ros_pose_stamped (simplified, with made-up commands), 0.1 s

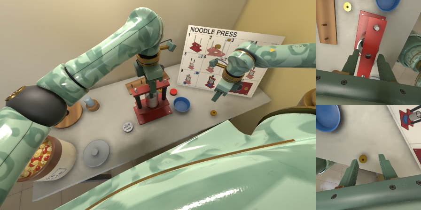R 296 -417 109, 0 0 -100, 45 -89 -1, 46. L 406 -134 210, 0 0 -100, -100 6 0, 41. Base. Head -26 60. Camera 123 -29 584, 45 -22 -87, -43 -90 0
right_pose: {position: {x: 0.2963, y: -0.4173, z: 0.1090}, orientation: {x: -0.972, y: -0.233, z: 0.002, w: 0.002}}
right_gripper: {position: 0.0457}
left_pose: {position: {x: 0.4055, y: -0.1344, z: 0.2103}, orientation: {x: -0.686, y: 0.728, z: 0.001, w: 0.002}}
left_gripper: {position: 0.0409}
base: {forward: 0.0000, left: 0.0000, turn_left: 0.000}
head: {pan: -0.450, tilt: 1.051}

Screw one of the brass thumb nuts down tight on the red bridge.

right_pose: {position: {x: 0.2782, y: -0.4121, z: 0.0915}, orientation: {x: -0.961, y: -0.276, z: 0.002, w: 0.003}}
left_pose: {position: {x: 0.4040, y: -0.1227, z: 0.2349}, orientation: {x: -0.686, y: 0.728, z: 0.002, w: 0.002}}
base: {forward: 0.0001, left: -0.0002, turn_left: 0.000}
